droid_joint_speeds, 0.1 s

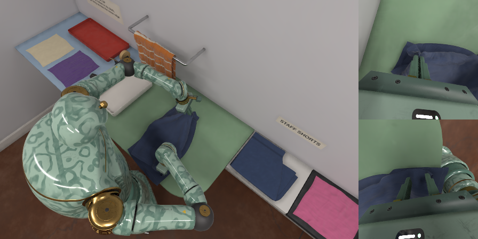R joints 82 29 -101 124 99 -100 7, 328 -81 59, -2 0 -100, -85 -53 1, 36. L joints 83 36 -83 95 95 -89 34, 560 141 123, 26 -14 -96, -77 -63 -11, 3. Torso joints 319. Base. Camera 243 -416 1129, 21 46 -86, 91 -42 -1

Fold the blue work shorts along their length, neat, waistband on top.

[0.00, 0.00, 0.00, 0.00, 0.00, 0.00, 0.00, 0.67, -0.02, 0.30, 0.10, 0.33, -0.17, 0.15, -0.06, 0.95, 0.000, 0.000, 0.000, 0.00]
